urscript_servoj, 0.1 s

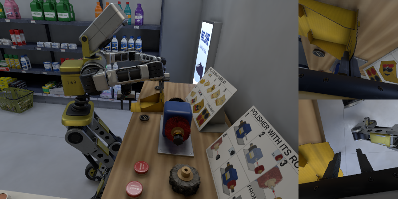R joints 102 8 -116 130 -100 57 38, 223 16 14, -2 14 -99, -100 9 3, 40. L joints 86 34 -86 92 -74 69 -41, 469 38 111, -4 -50 -87, 100 -9 0, 1. Torso joints 362. Base. Camera 150 -1043 600, 19 88 -44, 98 -19 4
servoj([1.7725, 0.1366, -2.0164, 2.2665, -1.7499, 0.9935, 0.6630]) # right
rq_move(162) # right
servoj([1.5052, 0.5997, -1.4924, 1.6067, -1.2948, 1.2028, -0.7095]) # left
rq_move(253) # left
set_torso([0.362])
set_base([0.000, 0.000, 0.0000])

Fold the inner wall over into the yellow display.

servoj([1.7738, 0.1426, -2.0165, 2.2594, -1.7421, 0.9926, 0.6468]) # right
servoj([1.5025, 0.5985, -1.4942, 1.6046, -1.2954, 1.2020, -0.7113]) # left
rq_move(255) # left
